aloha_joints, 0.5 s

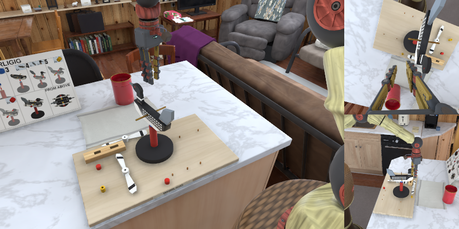R joints 3 30 22 69 1 58 -18, 730 -36 279, 1 1 -100, -26 97 1, 29. Torso joints 416. Base. Camera 31 328 692, 67 -43 -60, -55 -84 -2
[0.054, 0.531, 0.378, 1.205, 0.011, 1.017, -0.319, 0.22, 0.416, 0.000, 0.000, 0.000]

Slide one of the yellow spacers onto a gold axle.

[0.057, 0.663, 0.447, 1.176, 0.003, 0.840, -0.369, 0.22, 0.416, 0.000, 0.000, 0.000]
